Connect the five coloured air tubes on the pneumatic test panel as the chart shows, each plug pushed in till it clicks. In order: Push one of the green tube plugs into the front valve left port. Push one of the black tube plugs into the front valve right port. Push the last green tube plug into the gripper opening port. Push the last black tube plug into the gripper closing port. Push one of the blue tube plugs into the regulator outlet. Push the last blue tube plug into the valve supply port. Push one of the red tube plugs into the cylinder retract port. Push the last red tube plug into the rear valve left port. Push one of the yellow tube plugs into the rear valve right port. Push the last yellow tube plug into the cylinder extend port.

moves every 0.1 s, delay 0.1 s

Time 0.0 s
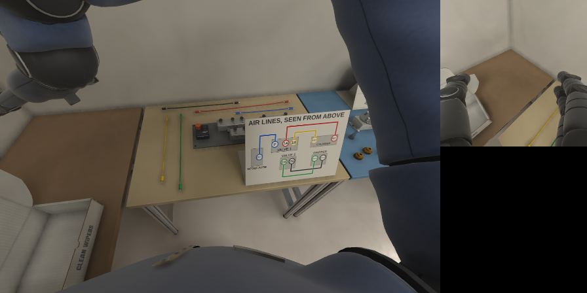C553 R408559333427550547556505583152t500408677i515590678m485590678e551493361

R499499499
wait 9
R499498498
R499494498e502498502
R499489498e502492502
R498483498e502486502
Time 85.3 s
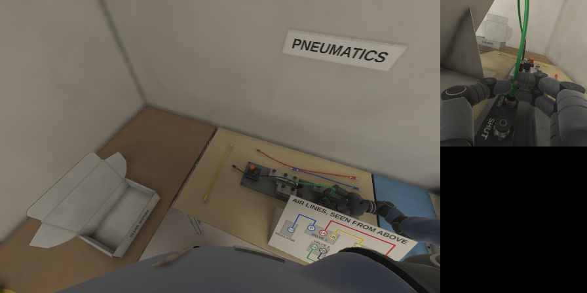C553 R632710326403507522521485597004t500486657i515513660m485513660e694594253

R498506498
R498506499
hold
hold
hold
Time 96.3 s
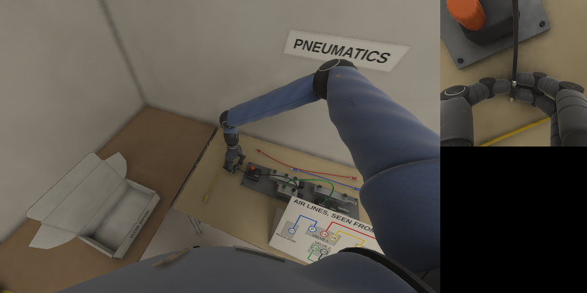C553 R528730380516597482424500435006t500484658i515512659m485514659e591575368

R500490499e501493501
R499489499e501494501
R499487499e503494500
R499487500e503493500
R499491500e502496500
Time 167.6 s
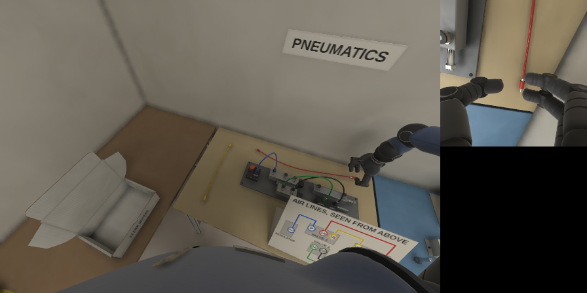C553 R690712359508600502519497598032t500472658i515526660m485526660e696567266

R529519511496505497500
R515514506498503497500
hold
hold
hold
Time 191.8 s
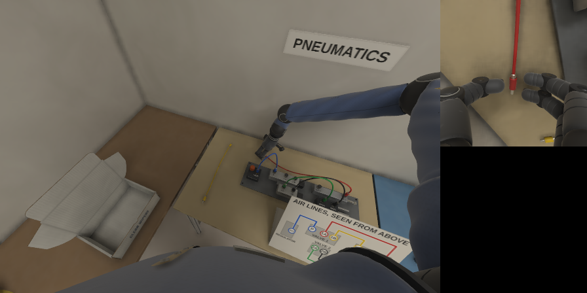C553 R574729405493600507425500434028t500474659i515525660m485524660e644573345

R499509499500500499500t500501500i500499500m500499500
R499506499t500505499i500496499m500496499
Rt500499501i500502502m500502501
Ri500503503
Rt500498502i500504504
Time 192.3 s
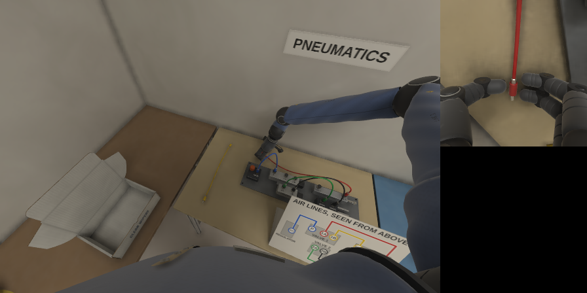C553 R574732406494600507425500434022t500477657i515521657m485522659e643575346

Rt500503502i500500504m500496501
Rt500504501i500498502
Rt500504501i500497502m500495500
Rt500503501i500497502m500495500
Rt500503501i500497502m500495500
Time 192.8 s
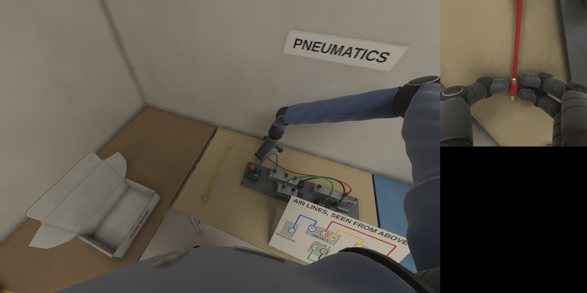C553 R574732406494600507425500434014t500481658i515518658m485518660e643575346

Ri500497502m500495500
Rt500503501i500497502m500495500
Rt500497501i500497502m500500499
hold
Rt500502499i500500501m500496498
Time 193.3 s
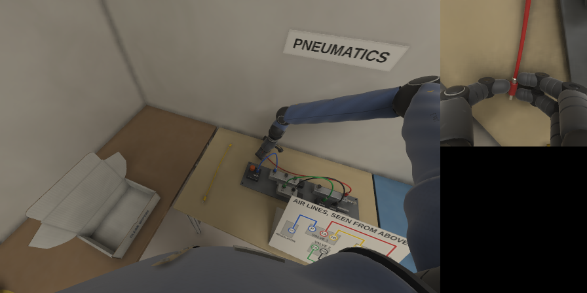C553 R574732406494600507425500434010t500482658i515514658m485515660e643575346

Rt500510495i500496498m500490496
Rt500515492i500492496m500486494
R499499499t500515491i500490495m500487493
R499496498t500514492i500490496m500487493
R499493498t500514492i500489496
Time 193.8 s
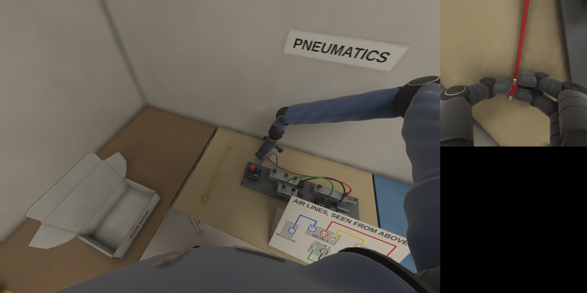C553 R574732405494600507425500434005t500485657i515513658m485512659e643574345

R499490499t500512494i500491497m500488495e501495500
R499489499t500510495i500493498m500490496e500494501
R499488499i500492497e501495500
R499487499t500511494m500489495e503494499
R499487500
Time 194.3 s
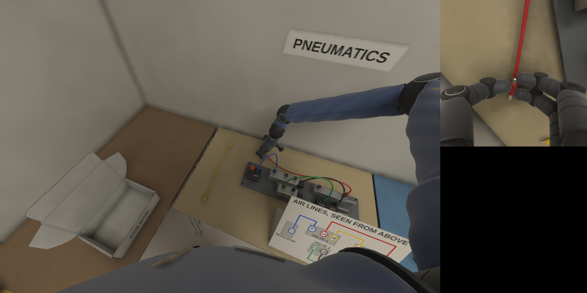C553 R574727405494600507425500434005t500485658i515513659m485512660e644571345

R499492499
hold
hold
hold
hold
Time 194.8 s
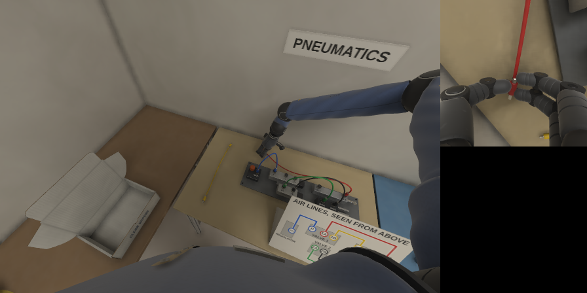C553 R574725405494600507425500434005t500485658i515513659m485511661e645570345

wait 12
R501485496498511499500
R502471493496521498500
R503465491494527498500t500513493i500491496m500488494
R503467490494527498500t500514492i500489495m500487493e502488500
R505469490493527498500t500516491i500488494m500485492
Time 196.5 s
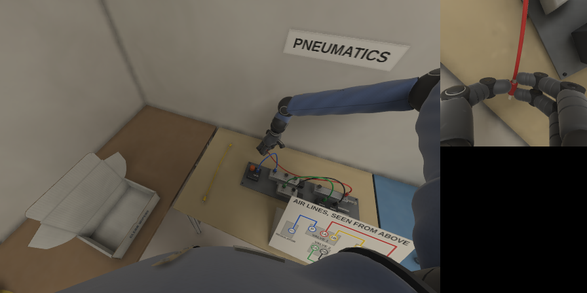C553 R576715402498600503409499459005t500485658i515513659m485511661e648565343

R507472490493527499500t500517490i500487493
R509475489493527500500
R510477488493527501500m500484491
R510478487492527502500
R510479486492526503500e515497487
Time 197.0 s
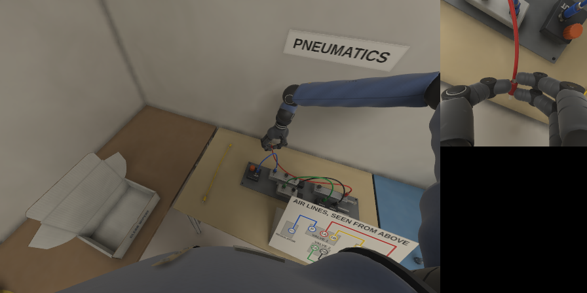C553 R580702397497600493400497506004t500485659i515512659m485511661e654563338

R509480486491525504500
R509482486491525505500
R510484485490524507500
R509485485490523510500
R509486484490522512500
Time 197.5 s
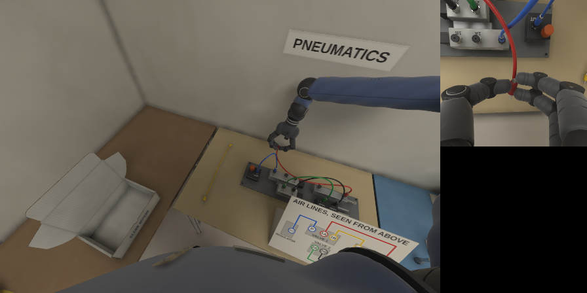C553 R585693390482597482414493550004t500485659i515512659m485511661e665563327

R509488483490522513500e526508468
R509489483490521514500e525508467
R509491482490520516500
R509494481490519518500
R508497480490517519500
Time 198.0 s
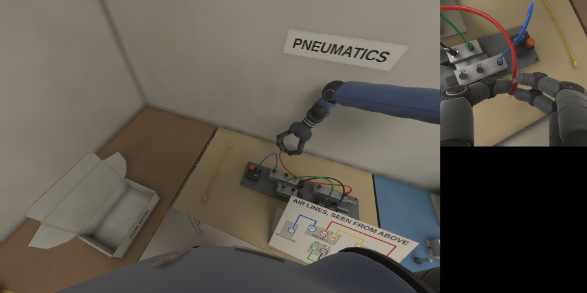C553 R589688382456587478438488578004t500485659i515512659m485511661e676566313

R508501479491515521500
R508505479492513523500
R509509478493511525500
R507512477494509526500
R507515477494507526500
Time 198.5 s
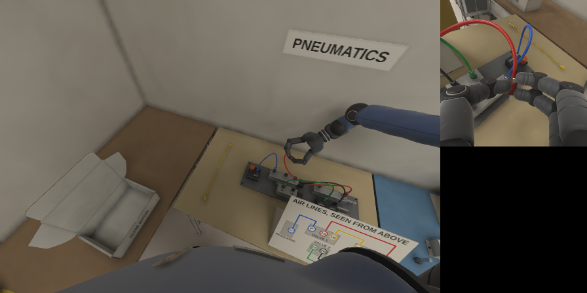C553 R592689371420557482468485593004t500485659i515512659m485511661e686578291

R506518478494506526500
R504522482494503526500
R503526484494500524500
R500524490497499517500
R499520494499499509500
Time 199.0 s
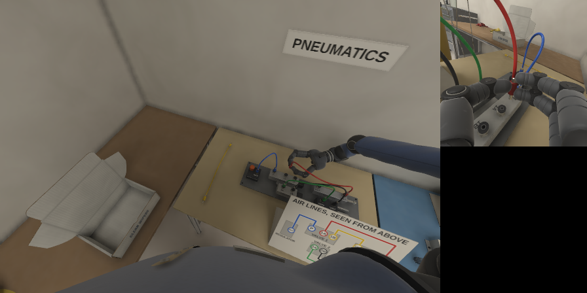C553 R595699363403516483480485597004t500485659i515512659m485511661e681596291

R498512496
Rt500514491i500490495m500486493
Rt500512493i500492496m500488494
hold
hold
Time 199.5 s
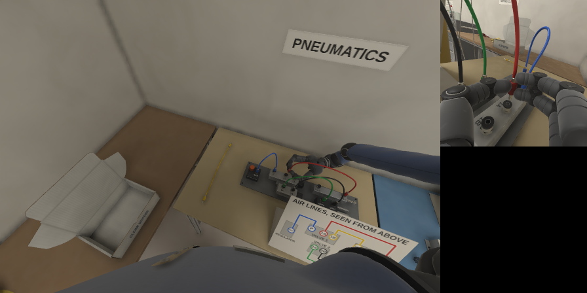C553 R595703361402511482480485597004t500485659i515512659m485511661e679598293

hold
hold
R498498500
hold
hold
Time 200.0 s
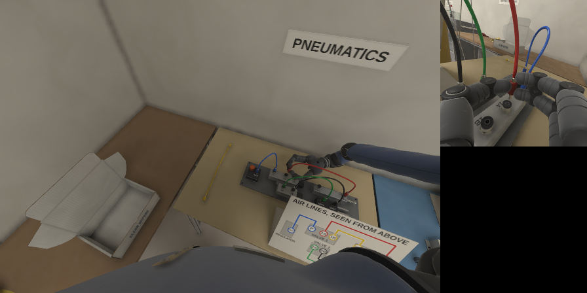C553 R595703362402512482480485597004t500485659i515512659m485511661e679598293

hold
hold
hold
R501504498499500500500
R502508497498500501500
R499509497
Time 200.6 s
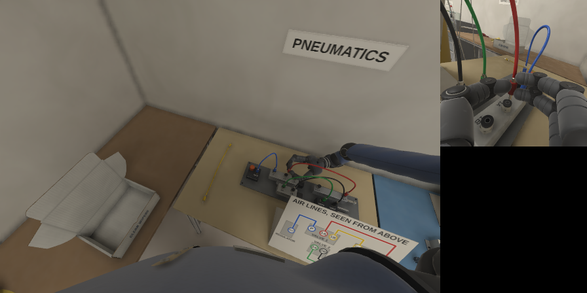C553 R595704362402511482480485597004t500485659i515512659m485511661e679599294

R496506498
R494504498
R495502498
R496501498
R497501499
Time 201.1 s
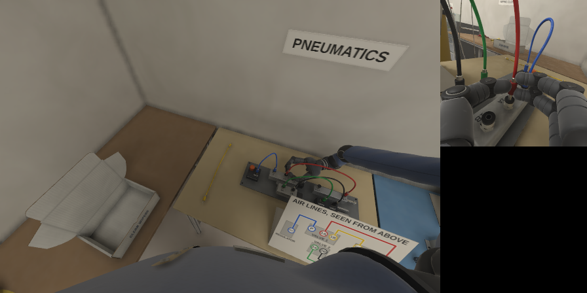C553 R594708361402510482480486597004t500485659i515512659m485511661e677602295

R498502499
R499503499
R500504499t500514492i500491495m500487493
R501503499
R500502499t500515490i500489494m500486492
